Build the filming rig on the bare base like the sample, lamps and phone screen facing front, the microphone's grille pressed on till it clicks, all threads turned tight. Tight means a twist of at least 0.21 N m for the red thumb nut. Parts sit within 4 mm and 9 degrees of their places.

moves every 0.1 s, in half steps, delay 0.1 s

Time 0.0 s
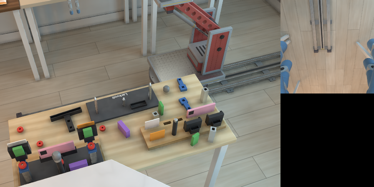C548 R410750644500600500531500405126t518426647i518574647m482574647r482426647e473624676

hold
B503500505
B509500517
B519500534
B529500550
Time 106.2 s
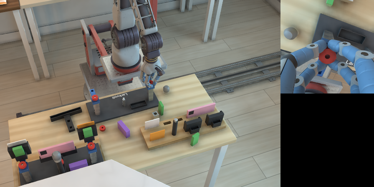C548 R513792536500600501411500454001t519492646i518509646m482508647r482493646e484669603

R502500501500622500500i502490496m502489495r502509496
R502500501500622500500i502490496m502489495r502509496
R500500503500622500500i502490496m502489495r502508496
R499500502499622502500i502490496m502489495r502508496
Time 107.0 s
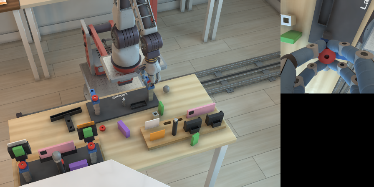C548 R513792536500600501443500582000t519492646i518508646m482507646r482492646e484669603

Ri502491496m502490496r502509496
Rt499507497i502492496m502491496r502508496
R500498500500498500500t499503499i501496499m501496499r501504499
R500496500500494500500t500499500i500500501m500500499r500499500
R500496500500492500500i500501500m500501500
R500498500500492500500
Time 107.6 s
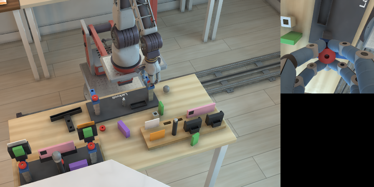C548 R513792536500600501442499581003t519490646i518509647m482508646r482490647e484669603

R500498500500492500500t500499500i500501499m500501500r500500499
R500498500500490500500t500498500i500502500m500502500r500499500
R500498500500460500500t499494500i500506500m500507500r500494500
R500500500500414500500t499492500i500507500m500510500r500493500
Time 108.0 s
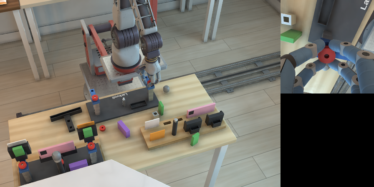C548 R513792536500600501436499577007t519488646i518511647m482510646r482489647e484669603

R500500500500382500500t499492500m500509500r500494500
R500500500500372500500t500497500m500504500r500498500
R501500498500372500500t500501500i500501500m500500501
R501500498500372500500m500499500
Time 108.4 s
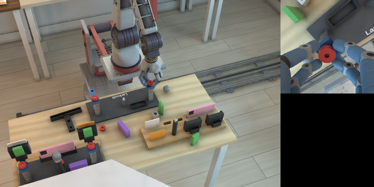C548 R513792536500600501400500508021t518481646i518518647m482518646r482483647e484669603

R500500500501370498500t500502500i500499500
R499500502501370498500
R500500500500372500500
R502500501500372500500
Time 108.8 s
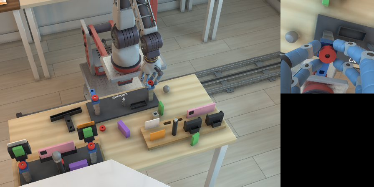C548 R513792536500600501423501436018t518483646i518517647m482517647r482483647e483669603

R502500501500370500500
R500500500500370500500
R500500500500372500500
R500500500500372500500
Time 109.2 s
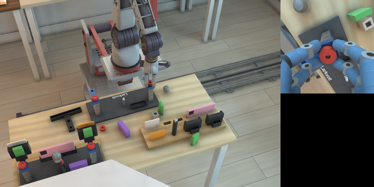C548 R513792536500600500513500401018t518483646i518517647m482517647r482483647e483669603

R500500500500372500500
R500500500502370501500
R500500500502370501500
R500500500500372500500
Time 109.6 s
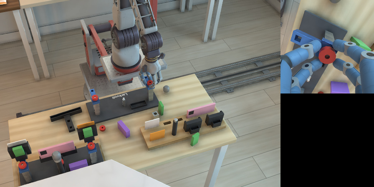C548 R513792536500600500585500448018t518483646i518517647m482517647r482483647e483669603

R500500500501372498500
R500500500500372500500
R500500500500370500500
R499500502500370500500
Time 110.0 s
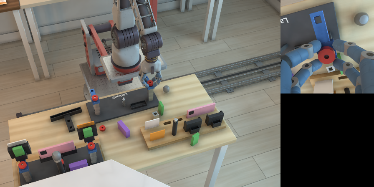C548 R513792536500600500594500533018t518483646i518517647m482517647r482483647e483669603

R498500499502372501500
R498500499500372500500
R500500500500370500500
R500500500500372500500
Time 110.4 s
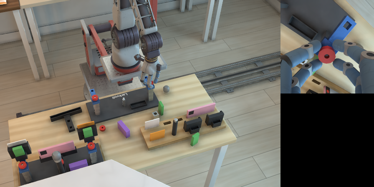C548 R513792536500600501533499594018t518483646i518517647m482517647r482483647e483669603

R500500500500406500500
R500500500500454500500
hold
hold
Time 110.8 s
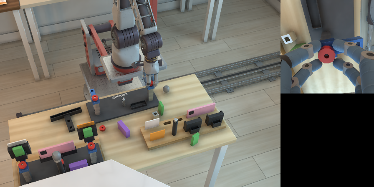C548 R513792536500600500480500598018t518483646i518517647m482517647r482483647e483669603

R500500500500504500500i500499500
R501500498500506500500t500503500i500496500m500496500r500504500
R501500498500508500500t500504500i500495500m500495500r500505500
R500500500500508500500t500504500i500495500m500495500r500505500
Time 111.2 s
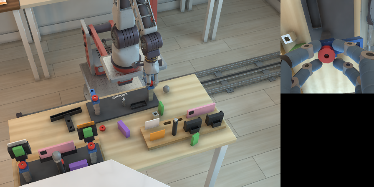C548 R513792536500600500482500598014t518485646i518515647m482516647r482485647e484669603

R500500500498508499500t500504500i500495500m500495500r500505500
R500500500498514499500t500504500i500495500m500495500r500505500
R500500500500554500500t500505500i500499500m500495500r500505500
R500500500500598500500t500501500i500498499m500499500r500501500
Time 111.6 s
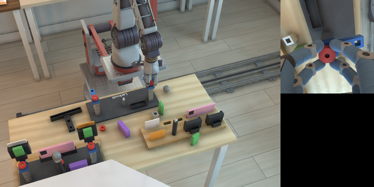C548 R513792536501600500492500600006t519489647i518511647m482510647r482490647e483669603

R500500500500622500500t500504498i500493497m500494497r500506497
R500502500500628500500t500507496i500487494m500489494r500511494
R500502500501628498500t500510495i500484493m500485493r500515493
R500500500500628500500i500486494r500513494
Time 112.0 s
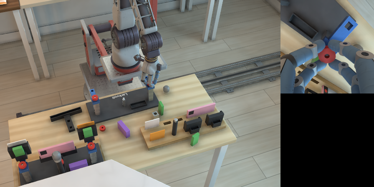C548 R513792536500600500559500580003t519490646i518509646m482509646r482492646e483669603

R500498500500630500500r500513494
R500498500500630500500i500487494
R499498502500630500500i500487494
R499498502500628500500
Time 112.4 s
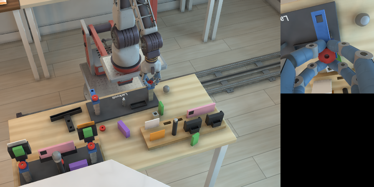C548 R513792536500600500600500504000t519491646i518507646m482508646r482492646e484669603

R499498502500628500500
R499498502500628500500
R499500502501630498500
R499500502500630500500
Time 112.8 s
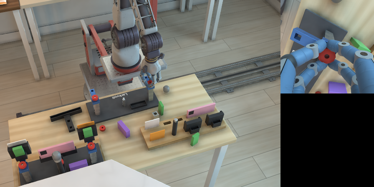C548 R513792536500600500558500418000t519492645i518507646m482508646r482493646e484669603

R499498502500628500500
R500498503500628500500
R502498501500630500500
R502498501500630500500
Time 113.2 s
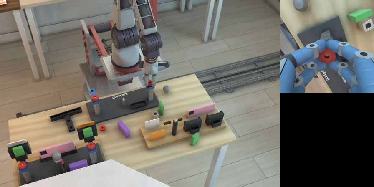C548 R513792536500600500473500404000t519492645i518507646m482508646r482493645e484669603

R502498501500628500500
R502498501498628499500
R502498501500628500500
R502498501500630500500
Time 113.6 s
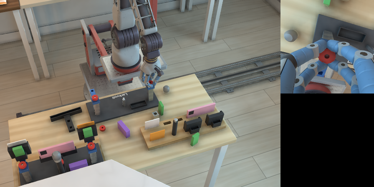C548 R513792536500600500408500461000t519493645i518507646m482508646r482493645e484669603

R500498500500630500500
R500498500498630499500
R503498500498628499500
R503498500500620500500
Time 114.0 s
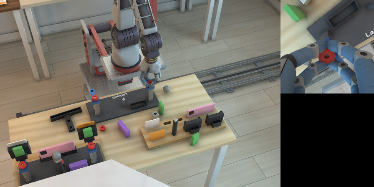C548 R513792536500600500407500537000t519493645i518507646m482508646r482493645e484669603

R501498498500580500500
R501498498500534500500
hold
hold
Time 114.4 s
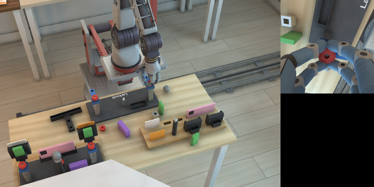C548 R513792536500600500442500582000t519493645i518507646m482508646r482493645e484669603

R501498498500496500500t499507497m500487494
R501498498500494500500t499503498i500492496m500492496r500507496
R501498498500492500500t499496500i500502499m500502499r500497499
R501498498500492500500t499491502i500509501m500508501r500491501
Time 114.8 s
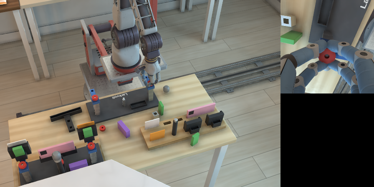C548 R513792536500600500441500580000t519493645i518507646m482508646r482493645e484669603

R501498498500492500500t499490502i500510501m500509501r500490501
R500498500500484500500t499492502i500509501m500508501r500491502
R500500500500446500500t500497501i500506501r500495501
R500500500500402500500t500501500i500501500m500501500r500499500
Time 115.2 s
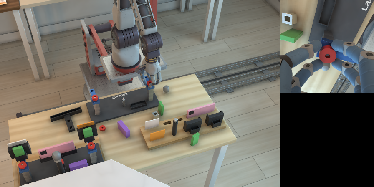C548 R513792536500600500433500574019t518482647i518517647m482517647r482483647e484669603

R500500500500378500500t500501500
R499500502500372500500m500499500r500501500
R500500500500372500500i500499500
R500500500500372500500
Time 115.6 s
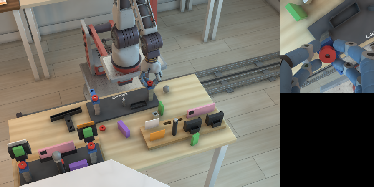C548 R513792536500600500400500501019t518483647i518518647m482518647r482483647e484669603

R500500500500372500500
R500500500500370500500
R500500500500370500500
R500500500500372500500
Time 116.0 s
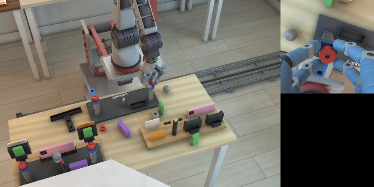C548 R513792536500600500428500430018t518483647i518517647m482517647r482483647e484669603

R500500500500372500500
R500500500500372500500
R500500500500372500500
R500500500500372500500
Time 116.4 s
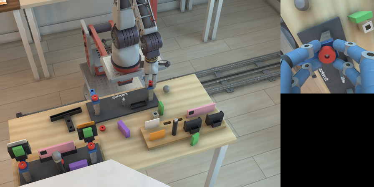C548 R513792536500600500520500402018t518483647i518517647m482517647r482483647e483669603

R500500500500370500500
R500500500500370500500
R500500500500372500500
R500500500500372500500
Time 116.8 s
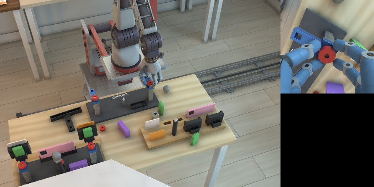C548 R513792536501600500589499454018t518483647i518517647m482517647r482483647e483669603

R500500500499372502500
R500500500499372502500
R500500500500372500500
R500500500502370501500
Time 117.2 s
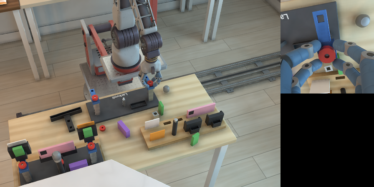C548 R513792536501600500592500540018t518483647i518517647m482517647r482483647e483669603

R500500500500370500500
R500500500500372500500
R500500500500372500500
R500500500499380502500
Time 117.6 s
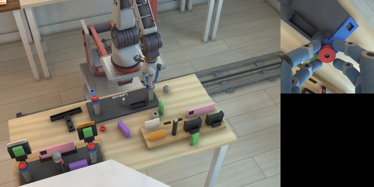C548 R513792536501600500527499596018t518483647i518517647m482517647r482483647e484669603

R500500500500420500500
R500500500500466500500
hold
hold
